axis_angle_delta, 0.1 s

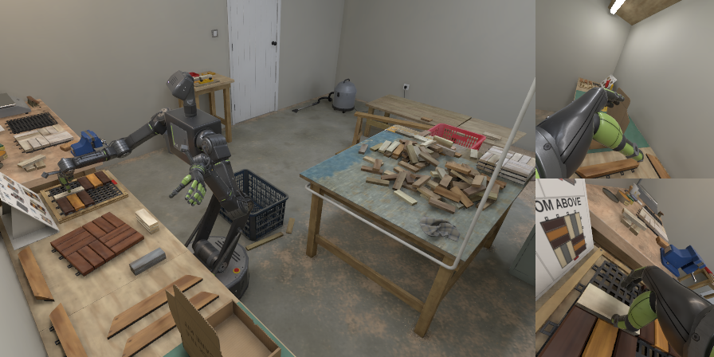R 590 -445 71, 1 -10 -100, 0 -100 10, 56, tips 15 11 124, 24 82 126, 6 82 125, -10 41 64, -22 39 58. L 391 501 413, 92 20 -34, 8 -94 -34, 96, tips 15 12 123, 21 -106 124, 4 -106 125, -13 -107 122, -28 -104 102. Base. Camera 846 1437 1126, -58 -61 -54, -73 68 1

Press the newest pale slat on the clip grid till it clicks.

right position: -0.1 -1.7 0.0; rotation: -0.99 0.02 -0.10 4.8; gripper: 5.6; thumb: 0.0 0.0 0.0; index: 0.0 0.1 0.0; middle: 0.0 0.1 0.0; ring: 0.0 0.0 0.1; little: 0.0 0.0 0.1
left position: 0.0 0.0 0.0; rotation: -0.96 0.27 -0.09 0.1; thumb: 0.0 0.0 0.0; index: 0.0 0.0 0.0; middle: 0.0 0.0 0.0; little: 0.0 0.0 0.0
base: 0.0 0.0 0.0
